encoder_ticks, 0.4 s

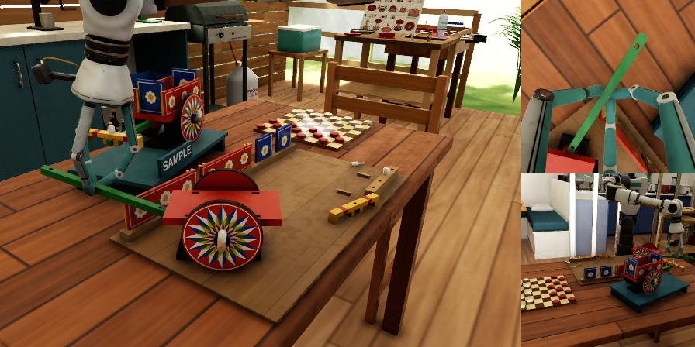R joints 88 17 -94 64 -93 71 -70, 670 41 108, 15 14 -98, 47 -88 -6, 6, tips 0 -13 199, 5 6 197, -4 6 197. Torso joints 334. Base. Camera 80 358 410, 57 -72 -41, -78 -63 2
3051,2239,978,2781,991,2859,1257,6,0,-13,199,5,6,197,-4,6,197,334,0,0,2048

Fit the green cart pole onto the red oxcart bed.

3043,2195,977,2710,1018,2899,1178,4,0,6,193,-7,-4,191,10,-6,190,334,0,0,2048
